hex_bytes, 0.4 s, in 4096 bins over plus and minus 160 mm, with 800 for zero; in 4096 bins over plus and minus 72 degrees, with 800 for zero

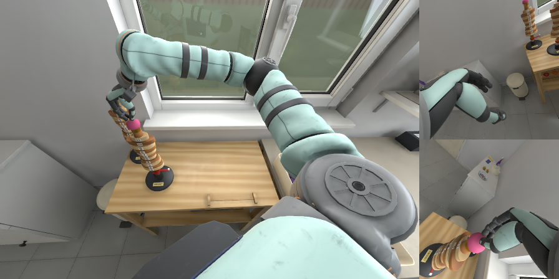R -236 278 334, 0 100 0, -98 0 21, 4, tips 13 32 103, 18 48 105, 4 49 105. L -527 276 -182, 17 98 11, 54 0 -84, 51, tips 12 -7 104, 18 -71 105, 3 -71 105. Base. Head -33 45. Camera 682, 2 74 67, 100 -3 0

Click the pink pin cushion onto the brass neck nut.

7FA8017AA800800800E438027F28028008008008008008008008008008008008005D0800800800800800800800800800800800800800800
